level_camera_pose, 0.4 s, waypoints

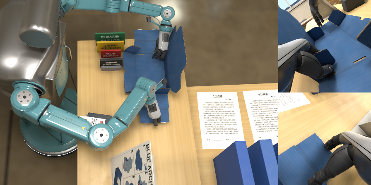R 156 1404 545, 3 93 36, 30 34 -89, 92, tips 15 -6 125, 21 99 125, 4 103 125. L 184 1436 858, -19 96 -20, -14 17 97, 0, tips 22 -41 123, 20 -54 126, 4 -48 122. Base. Camera 1453, 6 91 41, 100 -6 0
R539851386503593536530534411092t500500500i500500500m500500500 L546859464481596480486517597000t500500500i500500500m500500500 B500500500

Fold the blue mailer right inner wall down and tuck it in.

R539845390503593537531534411077t501500500i500500501m502486500 L546863465478596482486515598000t496492497i500512495m500501501
